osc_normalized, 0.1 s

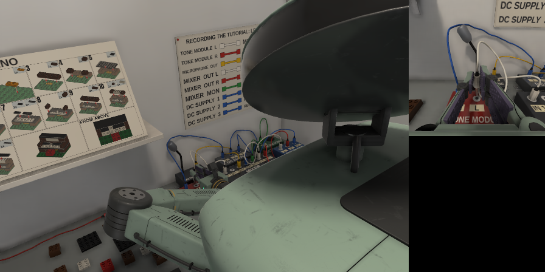R 814 -140 108, 99 1 -10, 1 -100 1, 13. Base. Camera -19 294 706, 78 -45 -43, -53 -84 -8

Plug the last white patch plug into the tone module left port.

[0.000, 0.000, -0.016, -0.004, -0.001, -0.001, 0.88, 0.000, 0.000, 0.000]
